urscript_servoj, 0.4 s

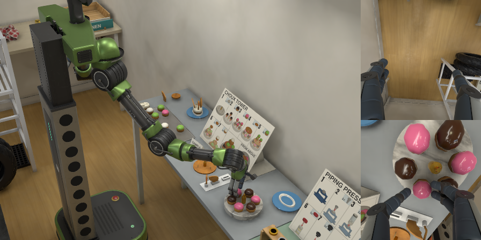R joints 59 38 64 41 -98 100, 458 -702 59, 0 0 -100, -87 -49 0, 40, tips 0 -29 145, 12 28 146, -12 28 146. L joints 72 31 76 -42 -114 -88, 181 759 57, 0 0 -100, -100 0 0, 126, tips 0 75 145, 12 -74 147, -12 -74 147. Torso joints 575. Base. Camera -483 -1918 1444, 39 73 -55, 88 -48 -1
servoj([1.0245, 0.6662, 1.1223, 0.7085, -1.7107, 1.7406]) # right
rq_move(175) # right
set_thumb([0.000, -0.029, 0.145]) # right
set_index([0.012, 0.028, 0.146]) # right
set_middle([-0.012, 0.028, 0.146]) # right
servoj([1.2635, 0.5435, 1.3275, -0.7378, -1.9964, -1.5372]) # left
rq_move(0) # left
set_thumb([0.000, 0.075, 0.145]) # left
set_index([0.012, -0.074, 0.147]) # left
set_middle([-0.012, -0.074, 0.147]) # left
set_torso([0.575])
set_base([0.000, 0.000, 0.0000])

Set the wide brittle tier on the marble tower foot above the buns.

servoj([1.0223, 0.6663, 1.1771, 0.7139, -1.7507, 1.7785]) # right
rq_move(172) # right
set_middle([-0.012, 0.029, 0.146]) # right
set_base([0.000, 0.000, -0.0001])
